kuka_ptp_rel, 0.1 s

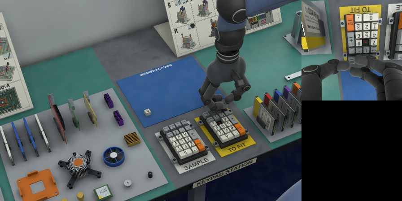R joints 108 24 -114 112 -69 8 86, 685 -42 896, 0 0 -100, -1 100 0, 5, tips 0 -17 159, 15 15 160, -15 6 159. Torso joints 655. Camera -237 438 1964, 67 -19 -72, -31 -95 -3

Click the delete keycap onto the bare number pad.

PTP_REL {A1 -0.25, A2 -0.12, A3 -0.05, A4 -0.13, A5 0.08, A6 -0.22, A7 -0.01}
GRIP(0.0)
